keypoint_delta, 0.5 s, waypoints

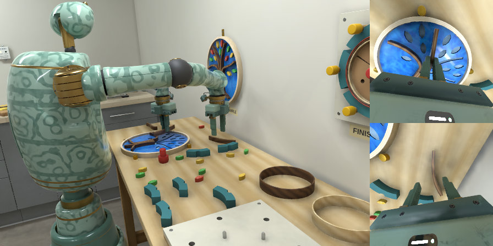R 114 359 1166, 0 100 -1, 65 1 76, 55. L -116 357 1252, 0 100 0, 81 0 -58, 8. Base. Camera 416, -2 26 97, 100 8 0

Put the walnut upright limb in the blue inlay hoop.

R501507501498501497504500504 L500507499494501506508501496 B500500500
